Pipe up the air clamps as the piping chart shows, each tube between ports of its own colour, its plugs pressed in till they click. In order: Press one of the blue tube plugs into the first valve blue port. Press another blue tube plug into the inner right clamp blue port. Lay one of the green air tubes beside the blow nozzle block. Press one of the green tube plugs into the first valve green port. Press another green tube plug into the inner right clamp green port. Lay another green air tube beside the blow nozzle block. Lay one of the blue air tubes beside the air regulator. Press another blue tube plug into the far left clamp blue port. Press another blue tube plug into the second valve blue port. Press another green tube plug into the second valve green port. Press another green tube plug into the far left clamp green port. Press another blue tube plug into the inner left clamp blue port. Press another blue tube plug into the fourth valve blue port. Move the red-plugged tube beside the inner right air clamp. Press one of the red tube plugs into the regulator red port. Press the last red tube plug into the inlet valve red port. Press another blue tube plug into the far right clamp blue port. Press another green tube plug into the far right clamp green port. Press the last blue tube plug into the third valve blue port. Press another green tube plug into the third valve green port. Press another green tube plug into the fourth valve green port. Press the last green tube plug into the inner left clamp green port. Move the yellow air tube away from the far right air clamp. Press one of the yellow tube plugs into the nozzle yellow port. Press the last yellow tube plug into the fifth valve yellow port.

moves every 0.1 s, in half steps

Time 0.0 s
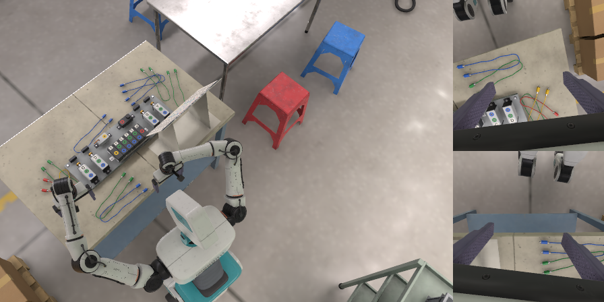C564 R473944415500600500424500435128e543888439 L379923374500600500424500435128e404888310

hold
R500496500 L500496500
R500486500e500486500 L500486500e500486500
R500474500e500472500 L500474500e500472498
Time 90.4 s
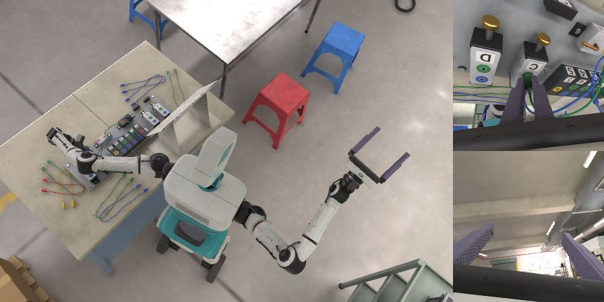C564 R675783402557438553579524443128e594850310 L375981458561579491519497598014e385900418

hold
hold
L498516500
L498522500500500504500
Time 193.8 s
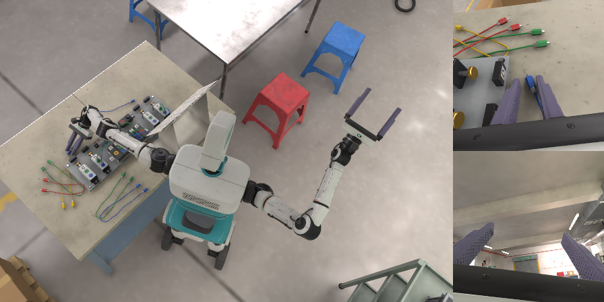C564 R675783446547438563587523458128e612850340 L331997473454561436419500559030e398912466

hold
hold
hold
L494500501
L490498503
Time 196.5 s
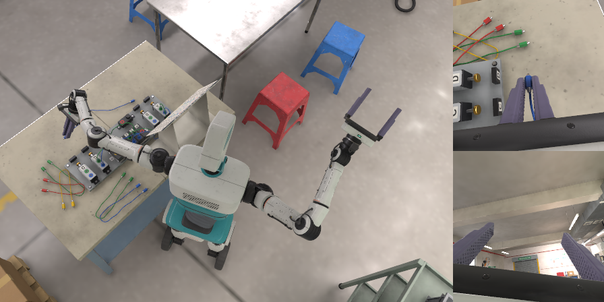C564 R675783446547438562587524458128e612850341 L331972489464583458427502568014e390903452

L534426593527518487500
L557440590527520489500
L579456583525520491500
L594470575523518491500
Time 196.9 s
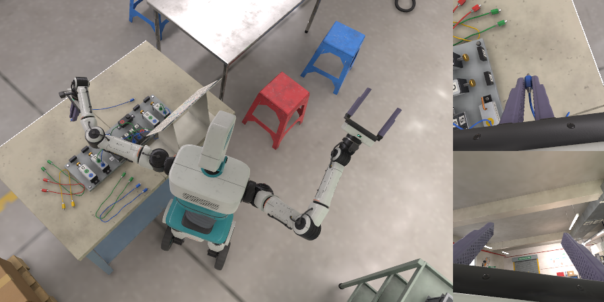C564 R675783446547438562587524458128e612850341 L342958508467592481437493578014e390901450

L603482566521516489500
L612490561521514487500
L617496554518514486500
L621502548516514484500
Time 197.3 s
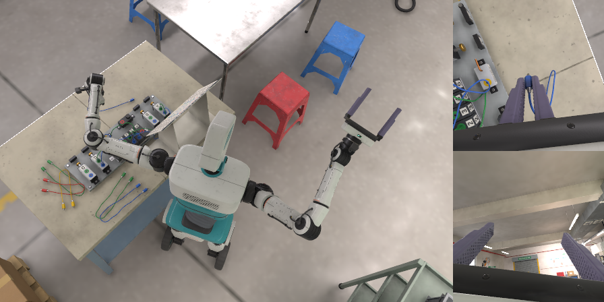C564 R675783446547438562587524458128e612850341 L366955521472596499446485583014e389902447

L624506543516512480500
L627506535515512478500
L630508524513512476500
L631512516513510474500e500506498
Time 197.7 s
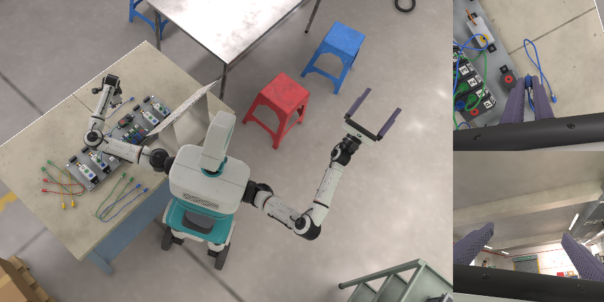C564 R675783446547438562587524458128e612850341 L393956529487598512451483586014e389901447

L630514506510510471500e497508492
Re500500502 L628514494510508469500e496510486
L627516484510506467500
L624520479508506463500
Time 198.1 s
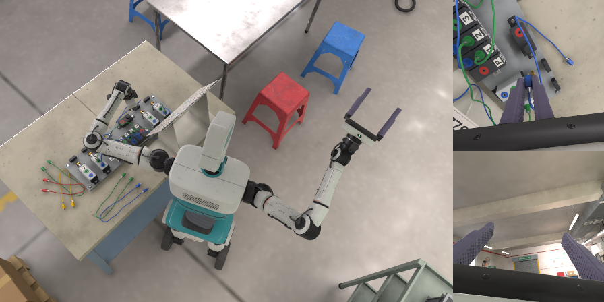C564 R675782446547438562587524458128e611850341 L421959528509597521453485587014e388903444

L616526478507504457500
L602530479508498451500
L575538485510492448500e494516448
L537546493512488452500e495522444
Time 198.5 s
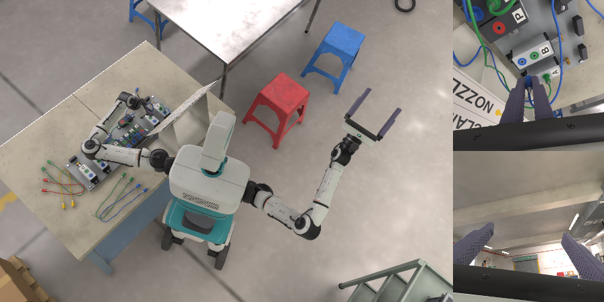C564 R675783446547438562587524458128e611850341 L442966524540588527449496586014e386905436

L512550501510486467500
L500552500506492485500
L498540500
L498518500
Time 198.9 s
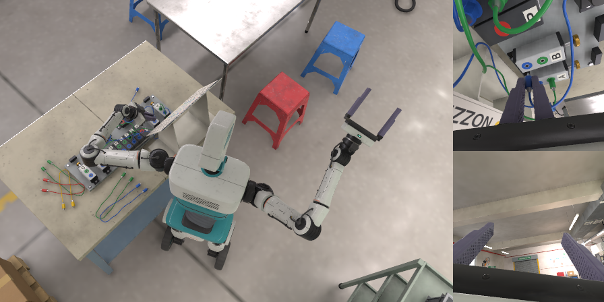C564 R675783446547438562587524458128e612850340 L444975524551579535444500583014e386907430

L498504500
hold
hold
L500512500496500499500
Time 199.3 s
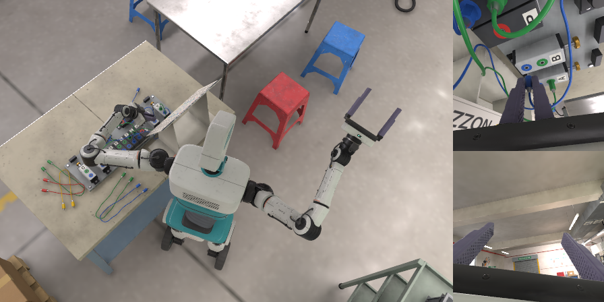C564 R675783446547438562587524458128e612850340 L444976524550579534444500583014e386907431

L500520500494500497500
L500520500496500497500
L500518500
L500516498
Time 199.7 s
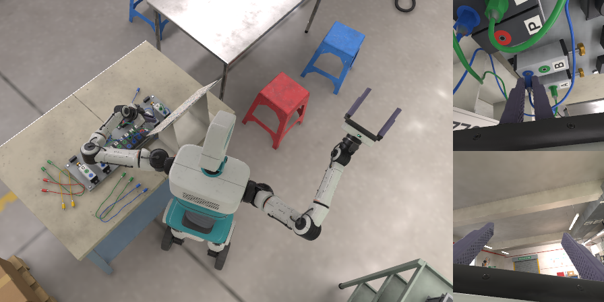C564 R675783446547438562587524458128e612850340 L444980524552579532444503583014e386907433

L498514498500498502500
L498514498
L498514500496500502500
hold
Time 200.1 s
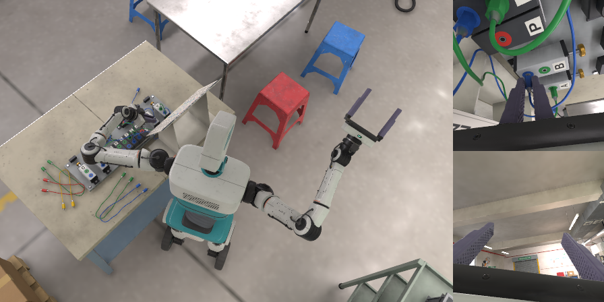C564 R675783446547438562587524458128e612850340 L444981524552579532444503583014e386906433

hold
L498518498499500504500
L498524498
L496528499497500504500
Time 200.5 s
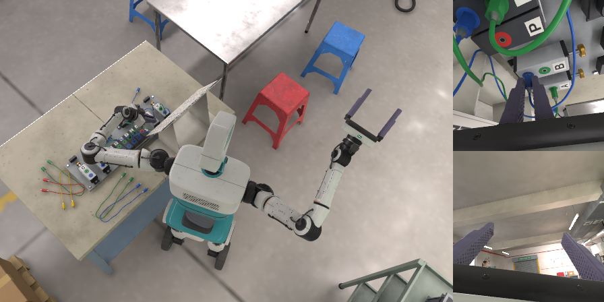C564 R675783445547438562587524458128e612850340 L444981524552579533444503583014e386906433

L496534499495500505500
L496540497495500507500
L493542495
L493536495493500507500
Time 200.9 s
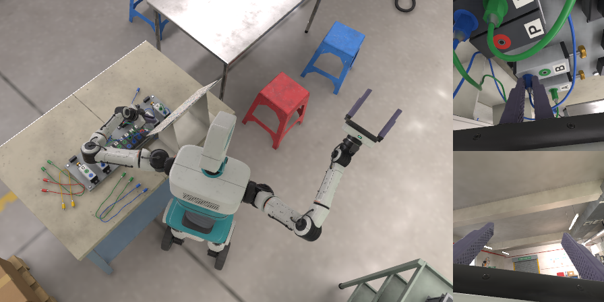C564 R675783445547438562587524458128e612850340 L444982524551579533444502583014e386906434

hold
hold
L494534497
L496524497494500503500
L498512498496498500500
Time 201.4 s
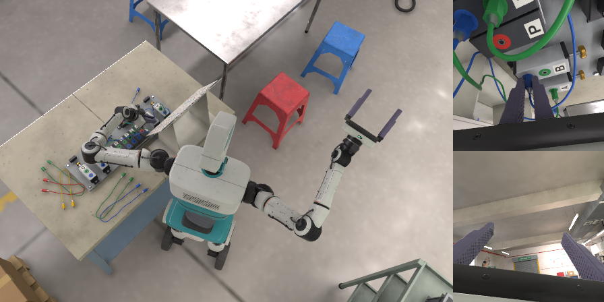C564 R675783445547438562587524458128e612850340 L444982524552579533444502583014e386906434

L498504498498498500500
L500498500500500500500
hold
L500496500
hold
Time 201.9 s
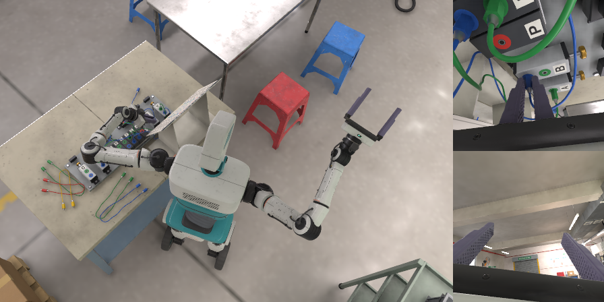C564 R675783446547438562587524458128e612850340 L444982524552579532444503583014e386906433

hold
L500500500
hold
hold
hold
L500500500500500500510
L500500500500500500508
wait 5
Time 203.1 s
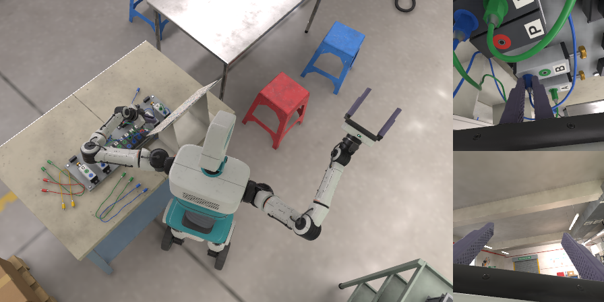C564 R675783446547438562587524458128e612850340 L444982524552579532444503583018e386906434

hold
hold
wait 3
L493488495
L478462485
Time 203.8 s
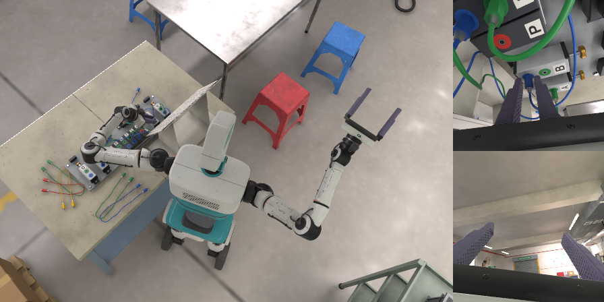C564 R675783446547438562587524458128e612850340 L443981523552579533444503583022e386906433

L461436477
L450416470
L445406464500500502500
L443404465503502508500e504512449
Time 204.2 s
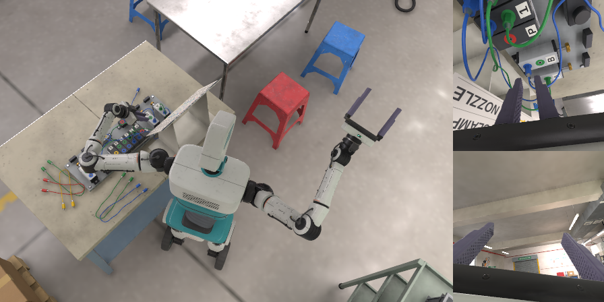C564 R675783446547438562587524458128e612850340 L433964517551579533443502582022e386907421

L440410469506502519500
L437422480510504535500
L435440496514504549500
L430464521517506554500
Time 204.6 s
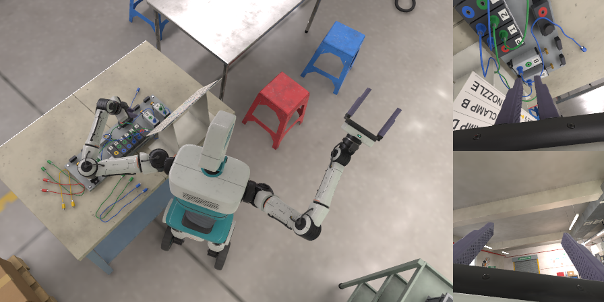C564 R675783446547438562587524458128e612850340 L419947513532586539447482583022e387907414

L429486543517508556500e497486523
L431506559517510556500e496490531
L438518570519514556500
L449522575519520556500
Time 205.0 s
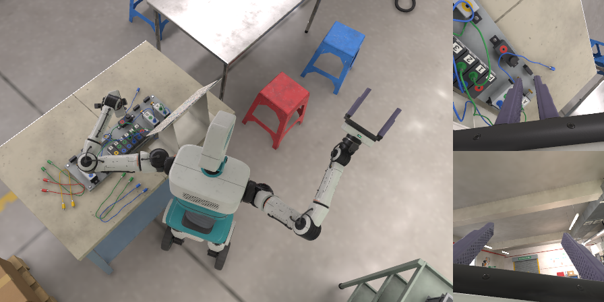C564 R675783446547438562587524458128e612850340 L404947524498587549468453582022e386904420

L463522577517524558500
L478524581517528558500
L494526583515536559500
L508532580513542559500
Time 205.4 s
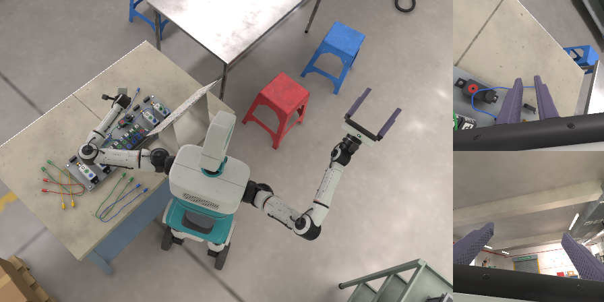C564 R675783446547438562587524458128e612850340 L399952542475574563511438578022e386901431

L519538576511548557500
L529544571507552556500
L536552562503554554500
L543560553500556550500
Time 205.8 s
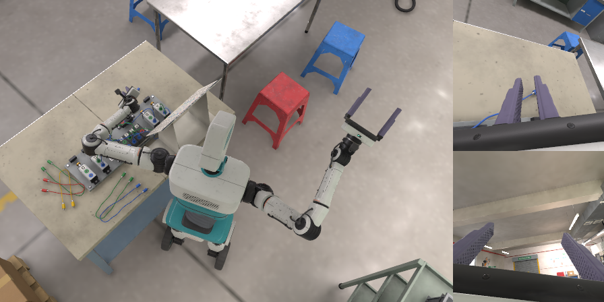C564 R675783446547438562587523458128e612850340 L404961557473559576562450560022e387900442

L544564545498558551500
L539562538494562551500
L530558531492562549500
L515552522491558545500
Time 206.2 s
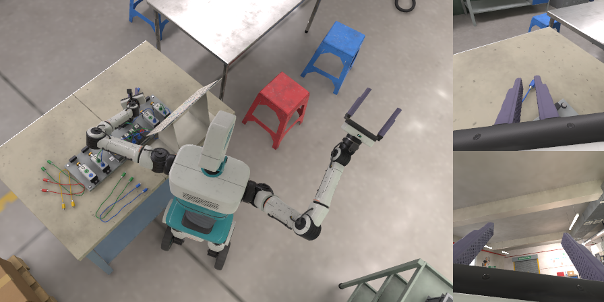C564 R675783446547438562587524458128e612850340 L412974566488554583595482525022e390902450

L506548515492548537500
L503544512494528521500
L501536508
L500520504
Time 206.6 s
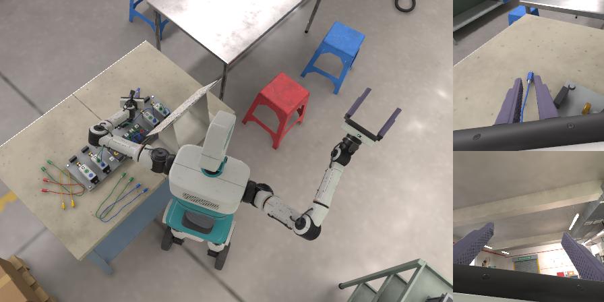C564 R675783446547438562587524458128e612850340 L413983569498556583600501502022e391904454

hold
hold
hold
hold
L500470496
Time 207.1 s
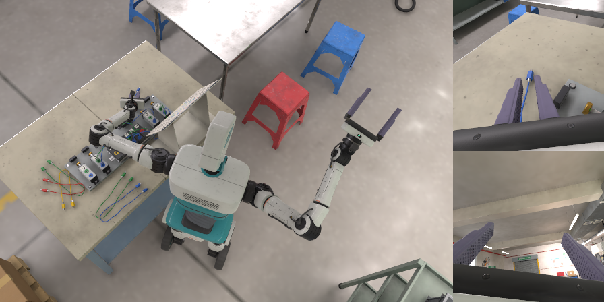C564 R675783446547438562587524458128e612850340 L413984569498556583600500502022e391905455

L499448490
L499470494
L500508502
L501534510
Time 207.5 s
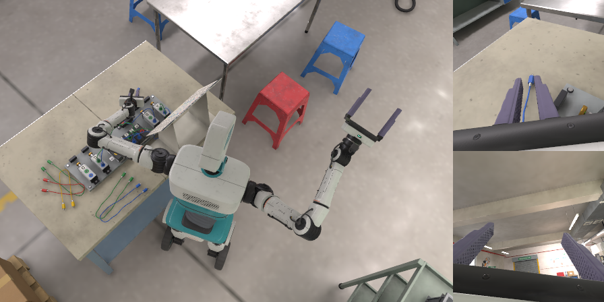C564 R675783446547438562587524458128e612850340 L413978568498556583600500502022e390903452

L499538510
L501524506
hold
hold
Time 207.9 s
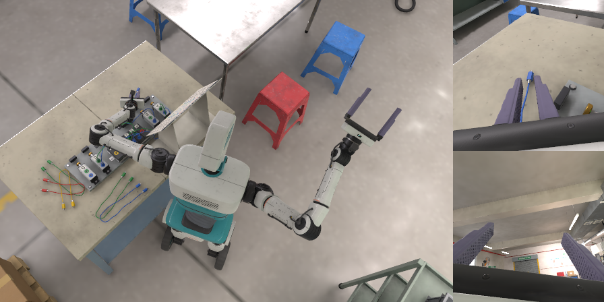C564 R675783446547438562587524458128e612850341 L413984570498556583600500502022e392905455

hold
L499472494
L501450488
L501470492
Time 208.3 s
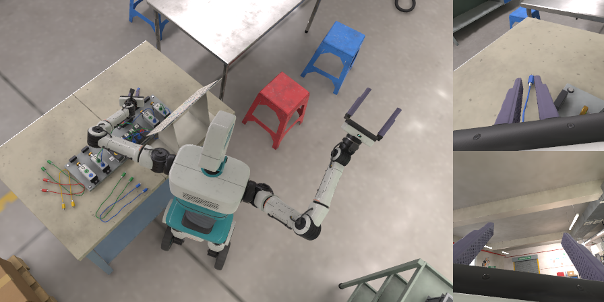C564 R675783446547438562587524458128e612850341 L413977568498556583600500503022e390903452

L502508500
L501532508
L499538510
L499524506
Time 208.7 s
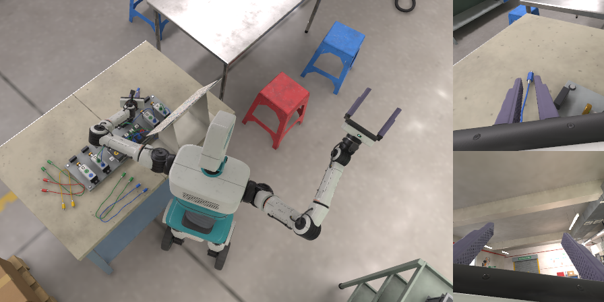C564 R675783446547438562587523458128e612850341 L413983570498556583600500502022e391904455

L500508502
hold
L500500500
L500502504500500500511
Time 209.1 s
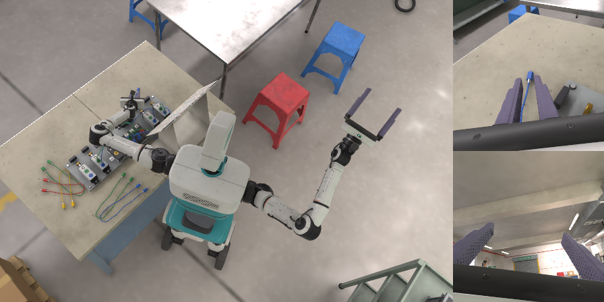C564 R675783446547438562587524458128e612850340 L413984570498556583600500502022e392905455

L499516522498500500500
L499534542494502499500
L498540549492502499500
L498536547494502501500
